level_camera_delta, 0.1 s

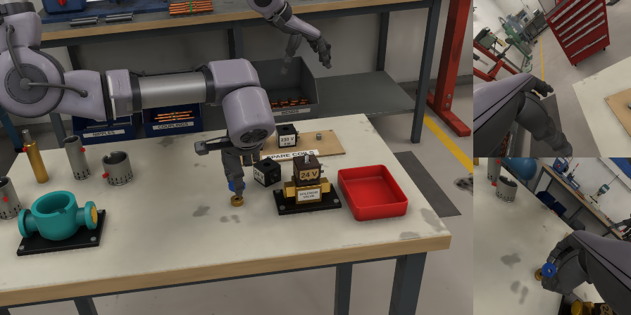R -43 537 751, 0 100 0, -20 0 98, 27, tips 15 24 124, 22 67 125, 5 67 125, -12 42 56, -28 40 51. L 138 455 1118, 0 100 0, -95 0 -30, 96, tips 15 12 123, 26 -105 124, 5 -106 125, -16 -106 122, -40 -102 103. Camera 589, -4 54 84, 100 8 0

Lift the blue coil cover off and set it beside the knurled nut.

R497521502500500500485t501511498i499494499m500496499r500500500l500499501 L500500500500500500500
